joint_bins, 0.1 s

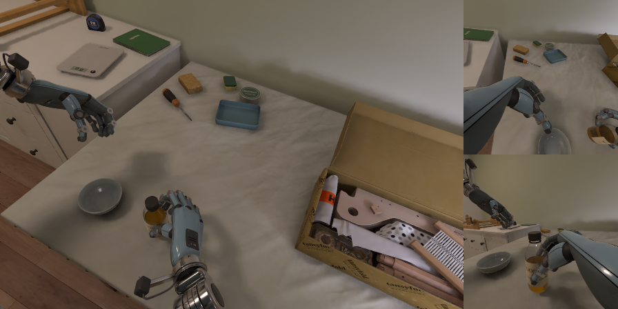R joints 9 44 -46 129 8 -25 69, 372 44 62, -12 70 -71, 92 35 19, 49, tips 16 57 128, 25 125 128, 7 122 128, -11 119 122, -27 122 106. L joints -4 93 1 114 108 -45 42, 439 283 167, -34 -67 -66, -89 -1 47, 60, tips 16 -51 128, 25 -127 127, 6 -127 127, -11 -128 122, -27 -131 106. Torso joints 334. Camera 174 -201 643, 61 26 -75, 48 -87 9

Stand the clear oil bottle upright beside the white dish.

128 128 128 128 128 128 128 126 128 126 128 128 130 128 128 130 128 128 130 128 128 130 128 128 128 128 128 128 128 128 141 128 128 128 128 128 128 128 128 128 128 128 128 128 128 128 128
